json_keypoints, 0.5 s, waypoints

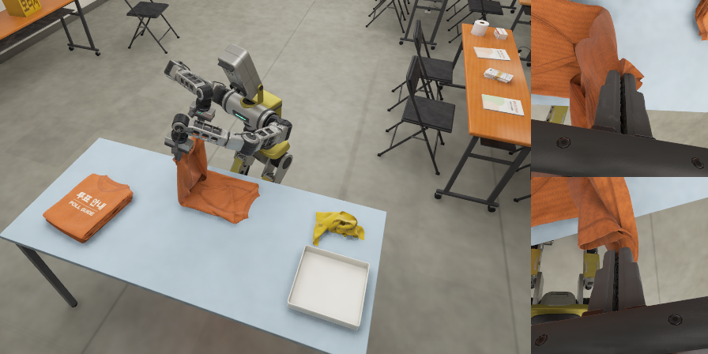R 324 -65 331, 10 -22 -97, 41 -88 24, 2. L 536 33 332, 10 -22 -97, 40 -88 24, 2. Base. Camera 1143 1100 1430, -51 -46 -72, -67 74 1
{"right": {"points": [311.5, -38.5, 447.8, 319.2, -55.2, 328.8, 328.0, -74.3, 334.0]}, "left": {"points": [523.3, 58.6, 448.4, 540.2, 23.0, 334.6, 531.3, 42.5, 329.3]}, "base": [0.0, 0.0, 0.000]}

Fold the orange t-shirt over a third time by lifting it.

{"right": {"points": [310.6, -46.3, 448.4, 318.1, -63.9, 329.5, 325.7, -81.7, 334.3]}, "left": {"points": [524.8, 45.9, 448.3, 540.5, 10.1, 334.4, 532.9, 28.0, 329.5]}, "base": [0.0, 0.0, 0.011]}
